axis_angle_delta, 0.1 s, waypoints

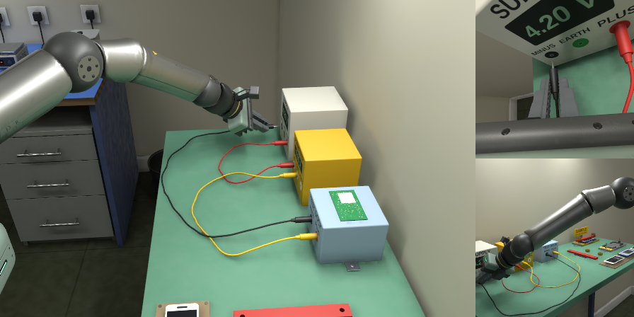R 648 598 49, 67 37 -64, -2 -86 -51, 11. Base. Camera 517 -471 624, 5 84 -53, 100 -7 -1

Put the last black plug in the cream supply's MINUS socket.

position: 2.2 -0.1 0.0; gripper: 0.0
